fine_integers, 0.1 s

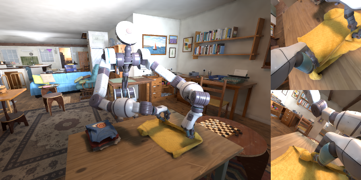R 640 142 825, -10 42 -90, -20 88 43, 0, tips 19 50 151, 25 70 154, 6 68 153. L 841 222 814, -11 43 -90, -21 87 44, 0, tips 17 -61 148, 30 -60 152, 4 -71 156. Base. Camera 1388 -336 1308, -92 30 -27, 31 95 -2
63959,14210,82455,3329,-29891,-6800,0,1934,5036,15115,2525,6995,15402,637,6819,15325,84113,22191,81398,3505,-29830,-6956,0,1673,-6148,14833,2992,-5956,15171,449,-7081,15626,0,0,0

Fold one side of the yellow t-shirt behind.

64008,14035,81982,3464,-29852,-6856,0,2563,7958,13802,2843,4671,14395,693,5881,14869,84222,22029,81261,3502,-29846,-6952,0,2540,-8330,13736,2881,-4510,14401,649,-5534,14859,15,6,1
